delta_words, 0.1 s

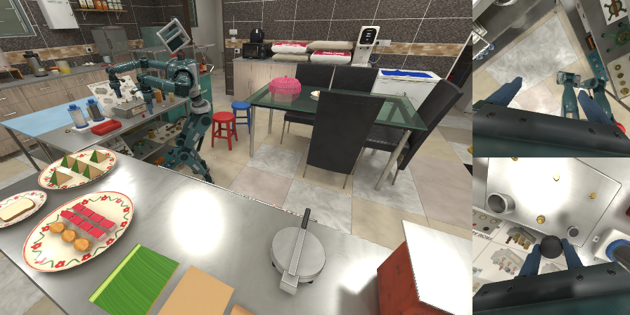R -1061 537 1774, -1 100 1, 15 1 -99, 41. L -600 500 1324, 0 100 0, -30 0 95, 110. Base. Camera 700, -1 57 82, 100 1 0

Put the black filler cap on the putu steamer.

R left 24 down 4 near 45 ccw 10 close 12 L right 0 tipaway 0 B500500500
